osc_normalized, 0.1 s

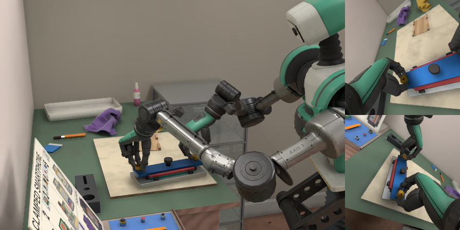R 434 -68 66, -1 1 -100, 98 17 -1, 19, tips 15 29 124, 24 63 125, 6 63 124, -10 43 56, -22 42 51. L 603 16 67, -2 0 -100, -63 78 1, 19, tips 15 -30 124, 24 -64 125, 6 -64 125, -10 -43 56, -22 -42 51. Base. Camera 467 1238 599, 3 -96 -29, -100 -3 0

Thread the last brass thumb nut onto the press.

[-0.002, 0.000, 0.000, 0.001, 0.004, -0.153, 0.92, 0.000, 0.000, 0.000, 0.000, 0.000, 0.000, 0.000, 0.000, 0.000, 0.000, 0.000, 0.000, 0.000, 0.000, 0.000, 0.002, -0.003, 0.003, -0.007, -0.003, -0.153, 0.92, 0.000, 0.000, 0.000, 0.000, 0.000, 0.000, 0.000, 0.000, 0.000, 0.000, 0.000, 0.000, 0.000, 0.000, 0.000, 0.000, 0.000, 0.000]
